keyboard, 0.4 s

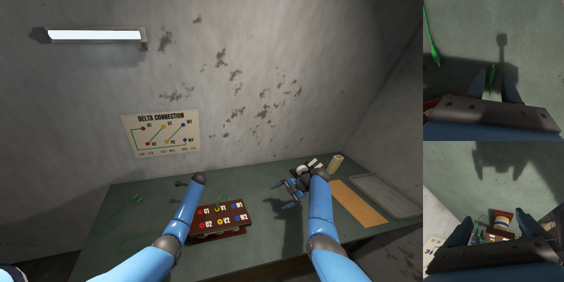R 352 687 486, -57 81 9, 34 34 -88, 94. L -147 777 530, -38 92 11, 27 0 96, 36. Base. Camera 839, 0 56 83, 100 0 0

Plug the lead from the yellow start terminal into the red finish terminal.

L> f2 s1
